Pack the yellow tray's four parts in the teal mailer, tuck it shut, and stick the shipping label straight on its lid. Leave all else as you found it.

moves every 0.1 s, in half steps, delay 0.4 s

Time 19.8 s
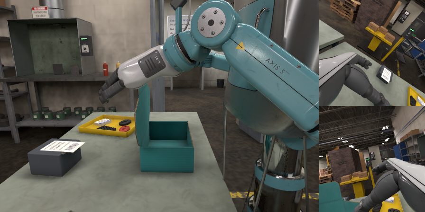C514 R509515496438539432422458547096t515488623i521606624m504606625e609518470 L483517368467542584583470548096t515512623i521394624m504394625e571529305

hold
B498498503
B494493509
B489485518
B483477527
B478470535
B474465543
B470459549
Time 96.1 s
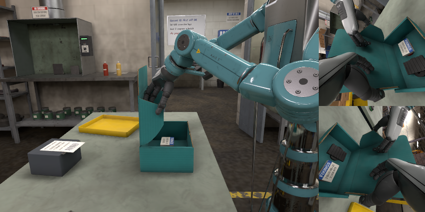C514 R497542457465591523446500416060t515509625i521584625m504585626e567500527 L495542415462591482543500410061t515491624i521416625m503415625e564520347

Lt502497501
R502500503t502500500i500502500m500502500 L501500497t501499501i500498500m500498500
R504496523500494500500 L501496478500506500500t501499500
R507488543501488502500t502500499 L502488457499512503500
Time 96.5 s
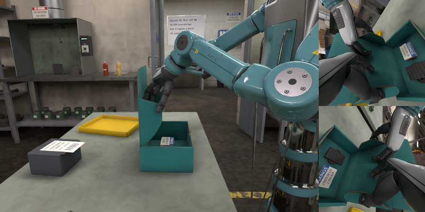C514 R497543452464591522447500415061t515509625i521584625m504585626e565501523 L495543419462591482543500410062t516492625i521416625m504414625e563520351

R507472547504486507500t501500499 L502474452498516508500m501501500
R508456540508486516500 L504458460495516515500t500499500
R510444532512486523500t499500500e516470542 L505446466491514524500t499500500
R508442525512486528500 L505440474491512531500
R505450516512486532500t498499501 L504448484492512533500
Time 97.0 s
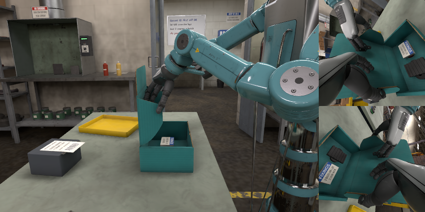C514 R498541458462590521452500412063t517508624i521586625m504587626e568498530 L495541413459590484537500407064t517492625i521414625m504412625e564518344

R504460507511488533500 L503458493493512535500t499501500
R504464502511490533500 L502464499495512534500
R503464501511488533500 L502466499495512534500
R501466502509488534500 L502466499496512535500
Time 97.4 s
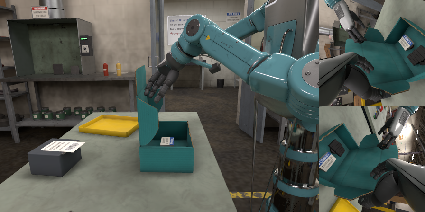C514 R499528465443579522462499408063t516508624i521586625m504587626e572493538 L495528407441579484527501404063t516492625i521414625m504414625e566515335

R501466502509488534500 L501466497494512536500
R501466502509488534500 L501466497494512536500
R498466501511488533500 L499468498495512534500
R482466501510490532500 L482466501496510533500
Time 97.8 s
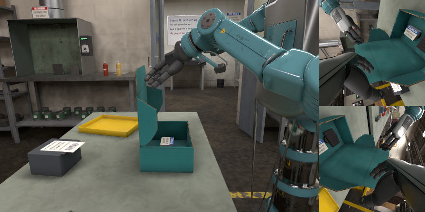C514 R499520465423560522471498404064t515507625i521586625m504587626e577494541 L495520406422561488518502402064t515492625i521414625m504414625e569515330

R462470502508492528500 L462470502496508528500
R441480503505494516500 L440478506496506516500
R431490502501498506500 L431490506
R449506500 L449506505
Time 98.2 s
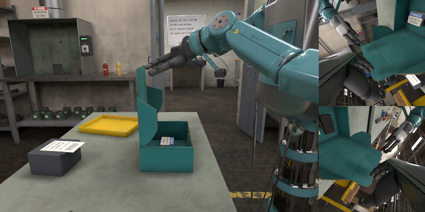C514 R498511465409538518480498402064t515507625i521586625m504587626e580495543 L494511406408538493508502400064t515492625i521414625m504414625e572514326

R477520500 L479520503501500502500
R503520498499500503500 L503518501500500504500
R518514499500500507500 L516514500501500506500
R525510499501500509500 L525510499501500509500
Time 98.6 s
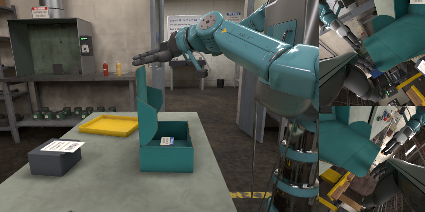C514 R485507466405527516483499401064t515507625i521586625m504587626e576494540 L482507407404528496505500400064t515492625i521414625m504414625e566511329

R528510500502500511500i501501500 L527510498500500512500
R529512499501500513500 L531512498501500513500
R532516499503500517500i502501500 L534516498500498516500i502499500
R537522499502502520500e546542495 L536522497500498519500
